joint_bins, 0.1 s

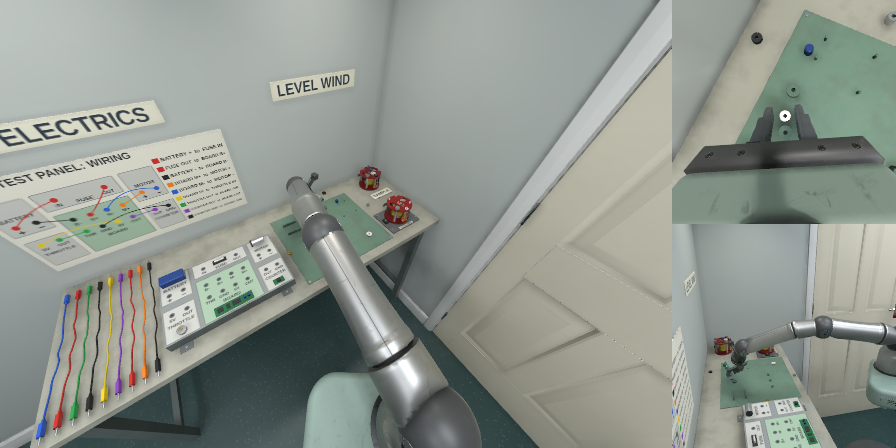R joints -34 73 -21 41 -9 47 60, 793 274 42, 50 -22 -84, -40 -92 0, 30. Torso joints 530. Head 2 45. Camera 13 153 719, 70 3 -71, 4 -100 0

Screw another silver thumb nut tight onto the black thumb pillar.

128 130 128 128 128 126 129 70 128 128 128
